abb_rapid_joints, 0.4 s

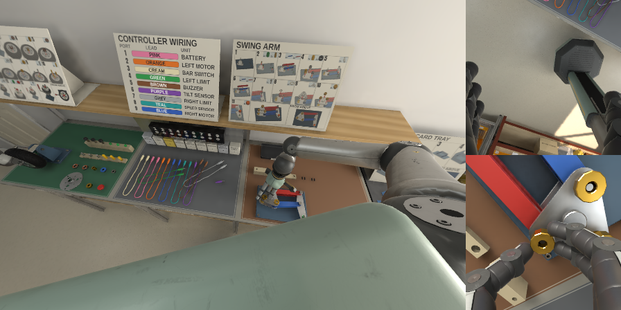R joints 46 56 -81 108 -69 -31 7, 377 -278 888, 0 0 -100, -60 80 0, 20, tips 0 -20 145, 23 13 147, 0 18 147, -23 98 133. L joints 9 139 5 117 -77 50 -148, 361 428 1402, 0 0 -100, 0 -100 0, 126, tips 0 76 145, 23 -74 147, 0 -74 147, -23 -74 147. Torso joints 923. Base. Head -13 56. Camera 123 -16 1638, 54 -13 -83, -22 -97 0
T_ROB_R: MoveAbsJ [46.2,56.1,-80.7,108.4,-69.1,-30.8,7.3], vmax, fine, tool0;
T_ROB_R: g_MoveTo 20.4;
T_ROB_R: Set_thumb [0.0,-19.6,145.2];
T_ROB_R: Set_index [23.0,13.3,146.8];
T_ROB_R: Set_middle [0.0,18.5,146.6];
T_ROB_R: Set_ring [-23.0,98.0,133.2];
T_ROB_L: MoveAbsJ [9.3,138.7,5.4,117.4,-77.2,49.5,-148.4], vmax, fine, tool0;
T_ROB_L: g_MoveTo 126.1;
T_ROB_L: Set_thumb [0.0,75.7,144.9];
T_ROB_L: Set_index [23.0,-74.0,146.6];
T_ROB_L: Set_middle [0.0,-74.0,146.5];
T_ROB_L: Set_ring [-23.0,-74.1,146.5];
Set_torso [923.4];
Set_base [0.0,0.0,0.0];
Set_head [-13.0,55.9];

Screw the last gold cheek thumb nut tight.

T_ROB_R: MoveAbsJ [45.2,56.1,-79.1,107.8,-69.6,-30.7,23.3], vmax, fine, tool0;
T_ROB_R: g_MoveTo 0.8;
T_ROB_R: Set_thumb [0.0,-2.8,138.6];
T_ROB_R: Set_index [23.0,2.3,141.9];
T_ROB_R: Set_middle [0.0,5.9,142.5];
T_ROB_R: Set_ring [-23.0,95.4,134.8];
T_ROB_L: MoveAbsJ [9.3,138.6,5.4,117.4,-77.1,49.5,-148.3], vmax, fine, tool0;
Set_base [-0.1,0.2,0.0];
Set_head [-12.9,55.9];
